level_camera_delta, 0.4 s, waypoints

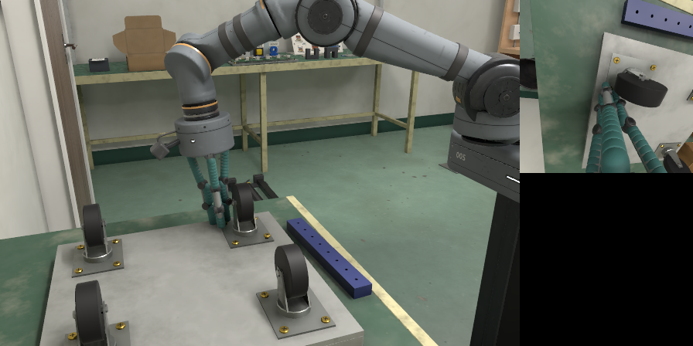R -85 390 783, 11 99 -4, 95 -12 -30, 14. Base. Camera 1215, -1 36 93, 100 2 0

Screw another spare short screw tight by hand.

R499500500500491500515 B500500500
